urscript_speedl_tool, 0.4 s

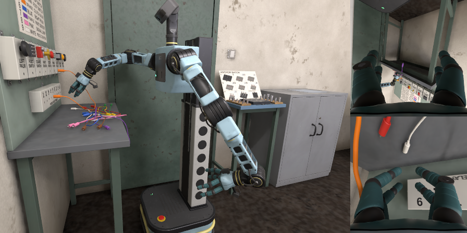R -631 169 1259, -60 79 -8, 12 -2 -99, 26, tips 18 -21 131, 19 21 131, -19 21 131, -19 -21 131. L 150 497 805, -83 39 41, -39 12 -91, 112, tips 19 66 131, 19 -66 131, -19 -66 131, -19 66 131. Base. Camera 1101, 1 24 97, 100 -2 0

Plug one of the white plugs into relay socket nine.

speedl(in_tool([0.023, -0.006, 0.077, 0.15, 0.16, 0.18]), a=5) # right
rq_move(196) # right
set_thumb([0.000, 0.000, 0.000]) # right
set_index([0.000, 0.000, 0.000]) # right
set_middle([0.000, 0.000, 0.000]) # right
set_ring([0.000, 0.000, 0.000]) # right
speedl(in_tool([0.000, 0.000, 0.000, 0.00, 0.00, 0.00]), a=5) # left
rq_move(0) # left
set_thumb([0.000, 0.000, 0.000]) # left
set_index([0.000, 0.000, 0.000]) # left
set_middle([0.000, 0.000, 0.000]) # left
set_ring([0.000, 0.000, 0.000]) # left
set_base([0.000, 0.000, 0.000])
